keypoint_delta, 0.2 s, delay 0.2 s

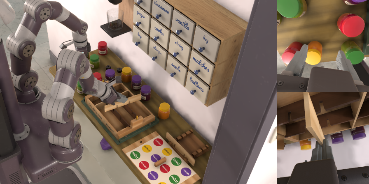R -17 1256 1243, 63 69 35, -47 -2 88, 4. L -232 1248 1482, 0 100 0, 27 0 -96, 65. Base. Camera 1357, 3 70 72, 100 -4 0

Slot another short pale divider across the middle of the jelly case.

R488499502489501523489502513 L500500500 B500500500
